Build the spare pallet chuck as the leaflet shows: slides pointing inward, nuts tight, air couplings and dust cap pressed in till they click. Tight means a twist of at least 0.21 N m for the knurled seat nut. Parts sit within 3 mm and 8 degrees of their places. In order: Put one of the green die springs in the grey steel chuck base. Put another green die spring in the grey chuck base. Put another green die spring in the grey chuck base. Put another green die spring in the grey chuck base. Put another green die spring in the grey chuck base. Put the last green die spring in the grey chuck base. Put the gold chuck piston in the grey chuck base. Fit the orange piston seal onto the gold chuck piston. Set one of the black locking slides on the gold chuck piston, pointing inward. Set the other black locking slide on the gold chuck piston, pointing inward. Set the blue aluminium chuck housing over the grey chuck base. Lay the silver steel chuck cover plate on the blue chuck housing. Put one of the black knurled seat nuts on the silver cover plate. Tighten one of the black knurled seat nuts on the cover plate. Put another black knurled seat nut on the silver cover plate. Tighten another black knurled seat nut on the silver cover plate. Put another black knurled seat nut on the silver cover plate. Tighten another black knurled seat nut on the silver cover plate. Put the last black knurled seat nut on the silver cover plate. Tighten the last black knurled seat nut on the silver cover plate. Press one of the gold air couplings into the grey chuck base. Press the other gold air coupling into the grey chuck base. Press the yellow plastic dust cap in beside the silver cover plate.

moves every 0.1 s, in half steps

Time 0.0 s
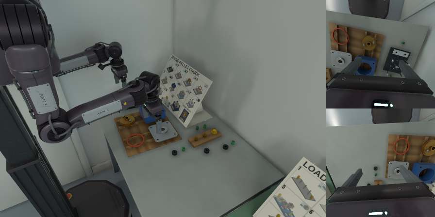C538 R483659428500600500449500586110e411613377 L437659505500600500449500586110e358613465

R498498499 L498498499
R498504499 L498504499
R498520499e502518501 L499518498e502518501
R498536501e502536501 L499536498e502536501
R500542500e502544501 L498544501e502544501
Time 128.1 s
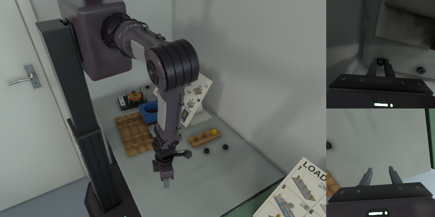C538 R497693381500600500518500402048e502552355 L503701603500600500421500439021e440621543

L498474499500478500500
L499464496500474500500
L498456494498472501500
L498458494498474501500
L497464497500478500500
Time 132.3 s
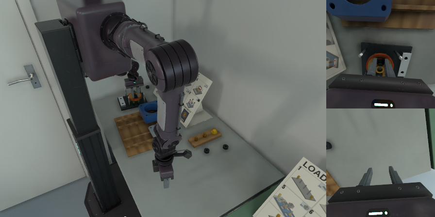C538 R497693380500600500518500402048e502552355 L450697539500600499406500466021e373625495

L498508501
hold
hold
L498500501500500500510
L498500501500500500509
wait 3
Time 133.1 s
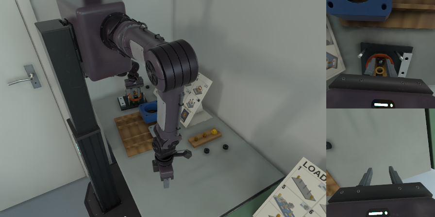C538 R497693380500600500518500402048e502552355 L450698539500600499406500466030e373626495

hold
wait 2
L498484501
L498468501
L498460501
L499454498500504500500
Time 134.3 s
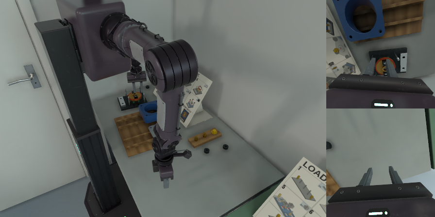C538 R497693380500600500518500402048e502552355 L458682528500600500401500489030e370627508

L562496418500534500500
L564498416500534500500
L560500419498532501500
L550508434498526499500
L536516450498522499500
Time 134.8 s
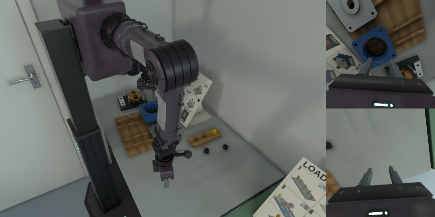C538 R497693380500600500518500402048e502552355 L475683507500600500402499519050e385633519

L519520472498516499500
L506520490499510498500
L499512498
hold
hold
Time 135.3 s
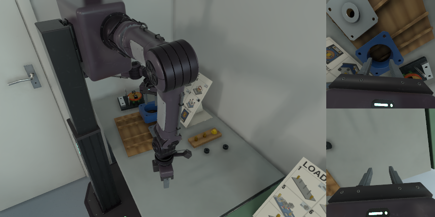C538 R497693381500600500518500402048e502552355 L477687504500600500404500528050e388634519

hold
L500510500
L499522498
L500534500
L498540501
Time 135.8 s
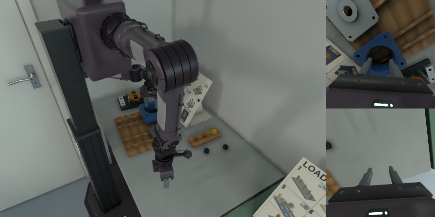C538 R497693380500600500518500402048e502552355 L478693503500600500404500527050e388634518

L498534501
L498522501498500501540
L498510501
hold
hold
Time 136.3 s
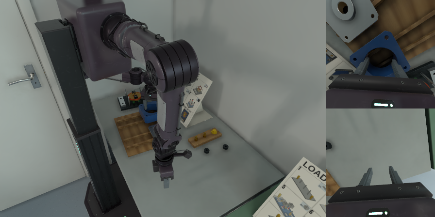C538 R497693380500600500518500402048e502552355 L478697503500600499404500527070e389634517

hold
hold
hold
hold
hold
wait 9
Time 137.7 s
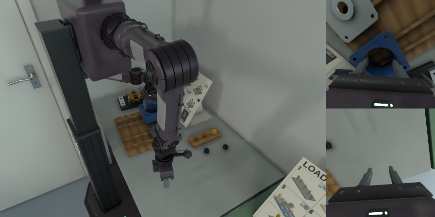C538 R497693380500600500518500402048e502552355 L478697503499600499404500527070e389634517

hold
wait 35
L498486501
L498470501
L500444500
L498426501
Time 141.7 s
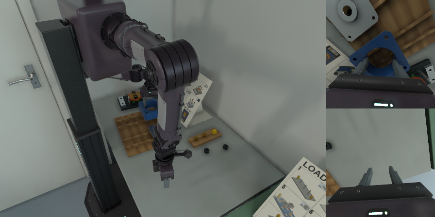C538 R497693381500600500518500402048e502552355 L478690503499600499404500527070e388634517

L499420502
L500424506
L503436526
L505450548e508502485
L508466573e511502478
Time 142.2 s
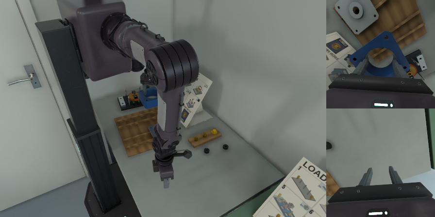C538 R497693380500600500518500402048e502552355 L479675511500600499404500528070e389634516

L511478590e517504479
L505486598501498498500e518504482
L494490597e514502484
L472492585500498500500e500498484
L449492568e479494479
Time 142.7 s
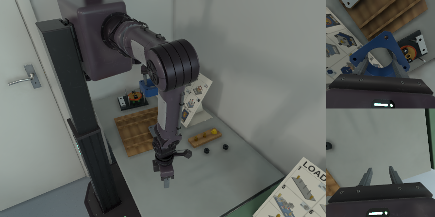C538 R497693381500600500518500402048e502552355 L478673534500600499404500527070e392634511

L423492551e456486469
L408492534e441480459
L403492523502502499500e440474448
L409494517500504500500e449470444
L429504514500506500500e466472452
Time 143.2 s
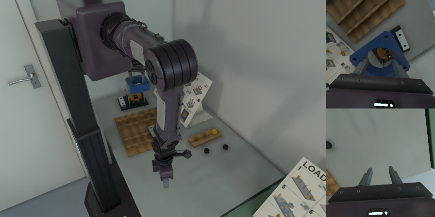C538 R497693380500600500518500402048e502552355 L454673544501600499404501528070e378628497

L448514508500506500500e479480462
L472514504501506502500e490490480
L488510501e496496493
L496504501e498498499
L496496501499500498500
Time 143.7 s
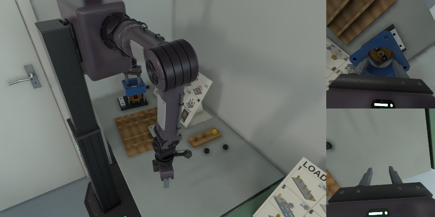C538 R497693381500600500518500402048e502552355 L448679545500600500405500532070e375625491

hold
L498492499
hold
hold
hold
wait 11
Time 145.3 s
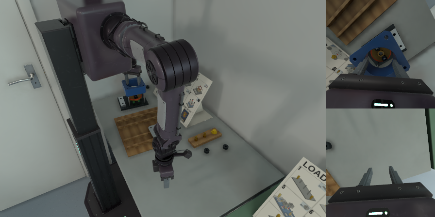C538 R497693381500600500518500402048e502552355 L448679545500600499405501532070e375625491

L496502501500502500500
L496510501
L498512501
L498506501
L496500499
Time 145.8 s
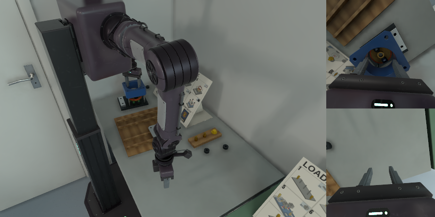C538 R497693381500600500518500402048e502552355 L447683545500600499406500533070e375625491

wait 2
L498490501
hold
L498492501
L498496501
L498502501
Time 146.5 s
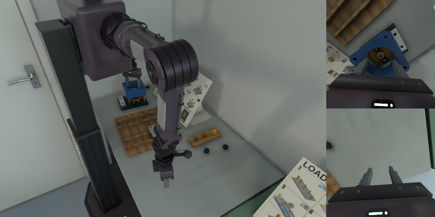C538 R497693381500600500518500402048e502552355 L447683545500600499406500533070e375625491

L498506501
L498504499
L496504499
hold
hold
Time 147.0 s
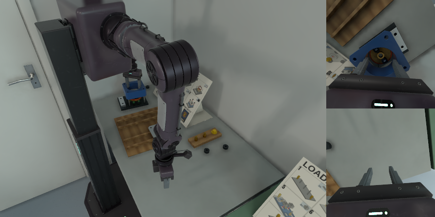C538 R497693380500600500518500402048e502552355 L448684545499600500406499533070e374625493

hold
L496502501498496499500
L496500501498492499500
L498496501499498496500
L498492501499504498500
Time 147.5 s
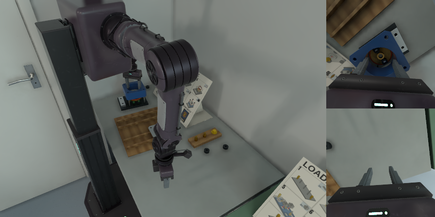C538 R497693381500600500518500402048e502552355 L447686545500600500405500532070e375625492

L498490501500506500500
L498490501500506500500
L498490501500504500500
L498490501500500500500
L498492501
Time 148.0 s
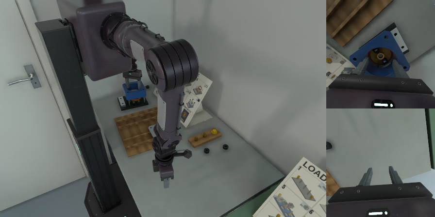C538 R497693381500600500518500402048e502552355 L447686545500600499406500533070e375625491

hold
L498494499
hold
hold
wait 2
L498500501
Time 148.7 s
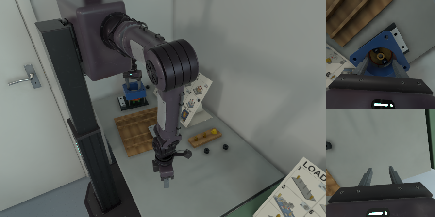C538 R497693381500600500518500402048e502552355 L447686545500600499406500533070e375625492

L498510501
L498514501
L498514501
L498512501
L496512499
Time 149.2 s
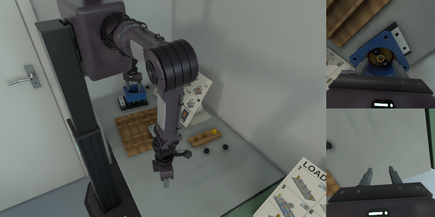C538 R497693380500600500518500402048e502552355 L448690545499600499406500533070e376626492

L496512499501500498500
hold
hold
hold
hold
L496506499501496498500
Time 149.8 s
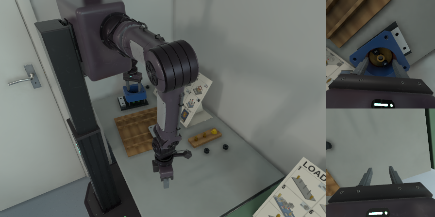C538 R497693380500600500518500402048e502552355 L448690545499600499406500533070e376626492

R499498502 L498502499501492498500
L498500499501498498500
L498500499501502498500
L498500501501506498500
L498500501501508498500
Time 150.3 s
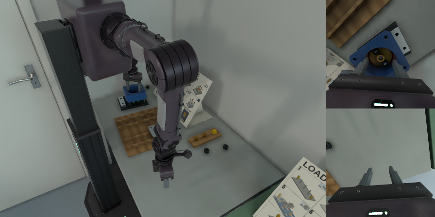C538 R497693381500600500518500402048e502552355 L448690545499600499406499533070e375626492

L498500501501504498500
L496500501501500498500
L496506501
L498512499
hold
L498512499
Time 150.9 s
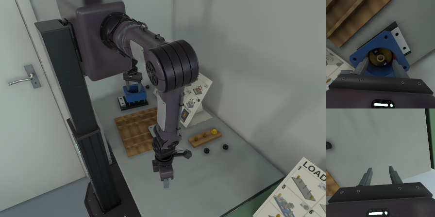C538 R497693380500600500518500402048e502552355 L448690545499600499406499533070e375626493

hold
hold
L498512499501500496500
L496510499
L496504499501494496500
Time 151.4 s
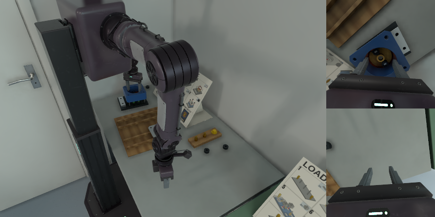C538 R497693381500600500518500402048e502552355 L448690545498600500406498533070e375626494

L498500499501492496500
L496500499498498494500
L496500499498502494500
L498500499501508496500
L498494499501508498500
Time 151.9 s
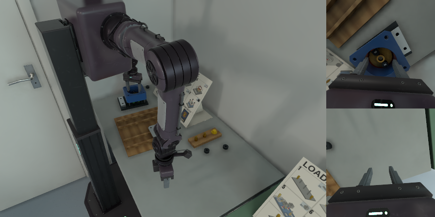C538 R497693381500600500518500402048e502552355 L447691545500600499406500533070e375625492

L498492499500504500500
L498494499500500500500
L498498501
L498500501
hold
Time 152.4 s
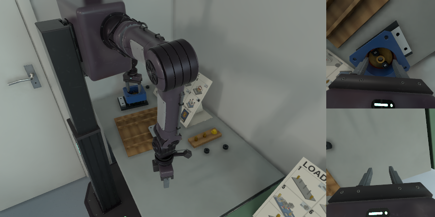C538 R497693381500600500518500402048e502552355 L447692545500600500406500533070e375625492

hold
hold
hold
L498500501
L498508501
L498514499
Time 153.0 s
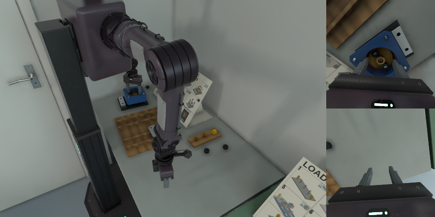C538 R497693381500600500518500402048e502552355 L447695545500600500406500533070e375626493

L498516499
L498512501
L498506501
hold
hold
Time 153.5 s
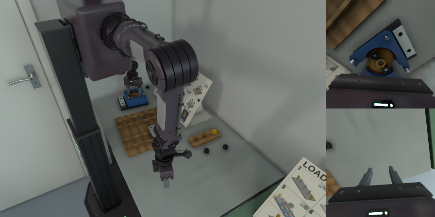C538 R497693381500600500518500402048e502552355 L448699545500600500406500533070e376626493

hold
hold
L496496499498500501490
hold
hold
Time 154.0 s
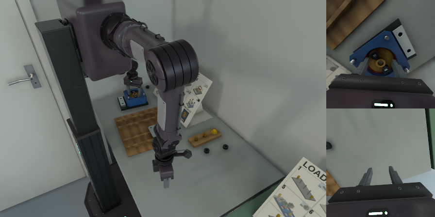C538 R497693381500600500518500402048e502552355 L447698545500600500406500533066e375626493

L498498499
hold
hold
hold
L498486501
L498468501
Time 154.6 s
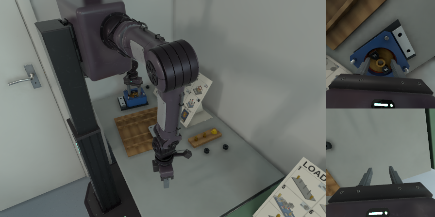C538 R497693381500600500518500402048e502552355 L447697545500600500406500533060e376626493

L498454501
L499448498500498500500
L508454483500496500500
L519464464500494500514
L533474441500492500500
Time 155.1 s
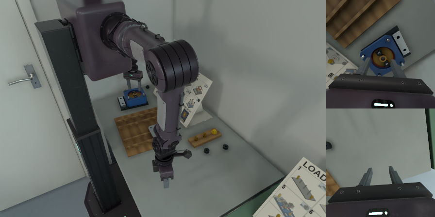C538 R497693381500600500518500402048e502552355 L450685541500600500405500531060e372625495

L546484421499492498500
L550492411
L551498407498498501500
L553500406498498501500
L554500406499496498500
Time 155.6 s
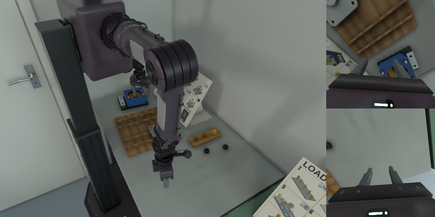C538 R497693381500600500518500402048e502552355 L464683516499600500404499526074e374629516

L554500404499494498500
L552498404498492501500
L554498404498490499500
L554498404498488499500
L554498406498486499500
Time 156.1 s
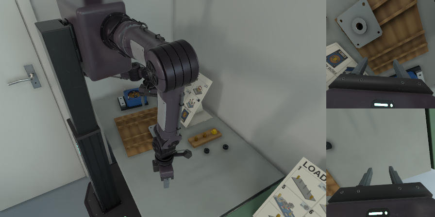C538 R497693381500600500518500402048e502552355 L478683493500600500402499519074e395635521

L553498406499486498500
L550504411499488498500
L544512421498488499500
L531528441498488499500
L519542464499492498500
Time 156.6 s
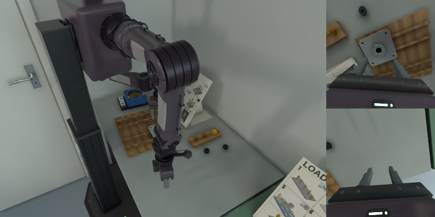C538 R497693380500600500518500402048e502552355 L493686468500600500400500505074e414635512

L508540483500494500500
L501528496
L498512501498498499500
hold
hold
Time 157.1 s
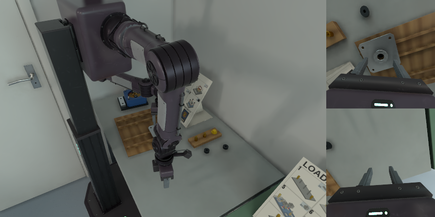C538 R497693381500600500518500402048e502552355 L494693466500600499400500502074e415635509

hold
L498510499
L498524499
L498536499
L498542501
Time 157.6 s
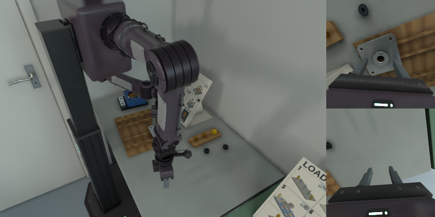C538 R497693381500600500518500402048e502552355 L494698465500600500400500502074e415635508

L498534501
L498522501
L496510501
hold
hold
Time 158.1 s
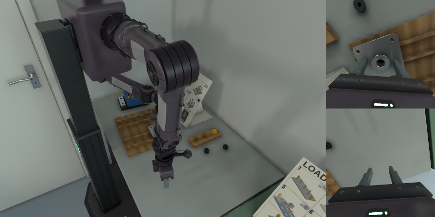C538 R497693381500600500518500402048e502552355 L494704465500600499400500502074e415635507

L498498501500500500460
L498498501500500500460
L498498501500500500460
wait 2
L498500499499500498460
L498500499500500500490
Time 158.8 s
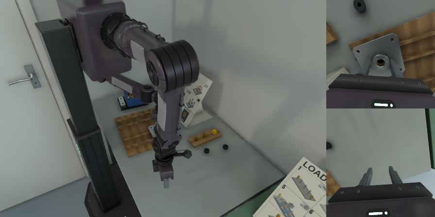C538 R497693381500600500518500402048e502552355 L494704465500600500400500502051e415635507

L498500499500500500490
L498500501500500500490
hold
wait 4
L498486501
L498470501500502500500
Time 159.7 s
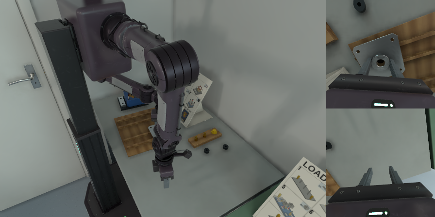C538 R497693381500600500518500402048e502552355 L493704466499600500400499502051e415635507

L499440502499504498500
L497420513499504498500
L491410536499504498500
L487416558500504500500
L480440578500504500500
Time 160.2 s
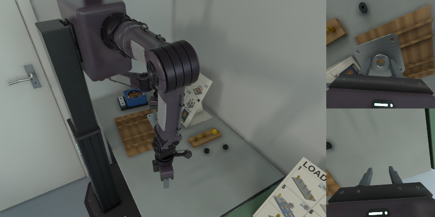C538 R497693381500600500518500402048e502552355 L492685473500600500400500506051e412636514

L477462594500504500500e451502526
L475478603500504500500
L473488603
L472492601
L470492602
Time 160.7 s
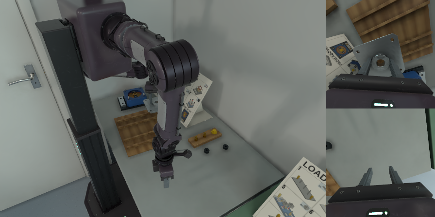C538 R497693381500600500518500402048e502552355 L485681500500600499400500509051e397635518

L462492600
L452494597
L440494590
L430492584
L424492576
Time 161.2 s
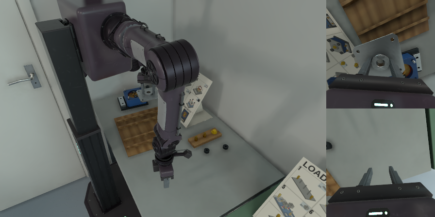C538 R497693381500600500518500402048e502552355 L471681525500600499400500509051e381632513

L421494572
L421494568
L428494562
L441502550
L455512538
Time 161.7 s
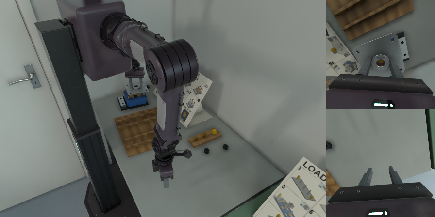C538 R497693381500600500518500402048e502552355 L451682542500600499400500509051e373626497

L473516522
L488514510
L495504504
L498496501
hold
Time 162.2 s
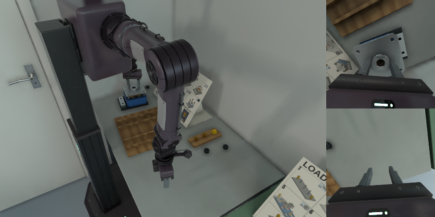C538 R497693381500600500518500402048e502552355 L448686545500600499400500508051e374625493

hold
hold
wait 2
L497500503502498499500
L495508504
L494510502500498500500
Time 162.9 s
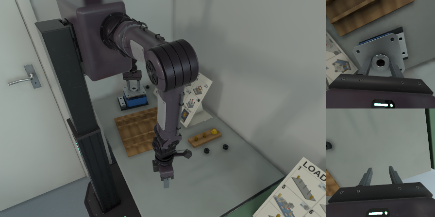C538 R497693381500600500518500402048e502552355 L447688545500600500400500507051e374625494

L498506501
L498500501499500498500
hold
hold
hold
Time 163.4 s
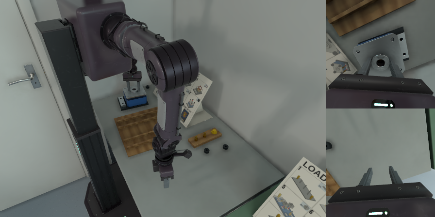C538 R497693381500600500518500402048e502552355 L447690545500600500400500507051e375625493

L498502501
L498510501
L498510501
L496512501
hold
